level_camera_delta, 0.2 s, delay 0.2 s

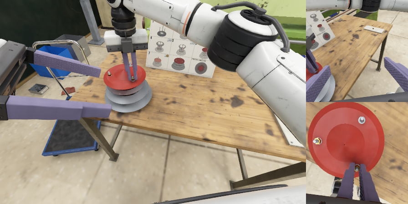R -83 314 405, 0 100 0, 99 0 16, 12. L -114 176 189, 79 52 31, 41 -8 -91, 128. Base. Camera 474, 0 76 65, 100 0 0

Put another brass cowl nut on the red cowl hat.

R500503500500595500496 L500500500 B500500500
